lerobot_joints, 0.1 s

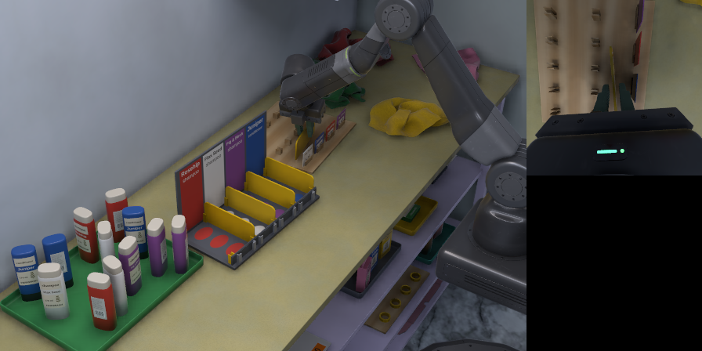R joints -6 50 79 -25 52 100, 644 -69 57, 8 -33 -94, -98 -22 0, 17. Torso joints 433. Base. Camera -291 1509 1212, 46 -68 -58, -83 -56 0
{"j1.pos": -6.4, "j2.pos": 49.6, "j3.pos": 79.2, "j4.pos": -25.5, "j5.pos": 51.7, "j6.pos": 99.9, "grip.pos": 16, "t1.pos": 433.2, "forward.pos": 0.0, "left.pos": 0.0, "turn_left.pos": 0.0}

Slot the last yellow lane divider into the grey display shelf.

{"j1.pos": -6.4, "j2.pos": 49.7, "j3.pos": 78.9, "j4.pos": -25.5, "j5.pos": 52.0, "j6.pos": 99.9, "grip.pos": 0, "t1.pos": 433.2, "forward.pos": 0.0, "left.pos": 0.1, "turn_left.pos": 0.0}
